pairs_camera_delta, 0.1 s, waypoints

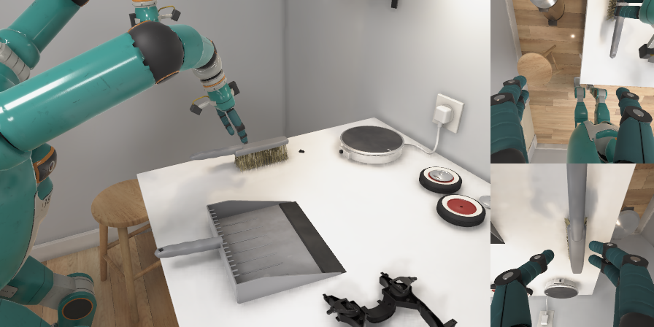R -18 -81 1031, 36 74 57, -37 -45 82, 51, tips 0 -36 145, 12 32 146, -12 32 146. L -234 -257 1024, 6 86 51, 36 46 -81, 126, tips 0 75 145, 12 -74 147, -12 -74 147. Camera 568, -6 -86 -51

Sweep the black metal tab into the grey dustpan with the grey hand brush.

R: position x=+4 y=+6 z=+9 rotation rx=+0.7 ry=+0.3 rz=-0.6 grip=+4 thumb thumb_x=+0 thumb_y=-1 thumb_z=+1 index index_x=+0 index_y=+3 index_z=+1 middle middle_x=+0 middle_y=+3 middle_z=+1 | L: position x=+0 y=+0 z=+0
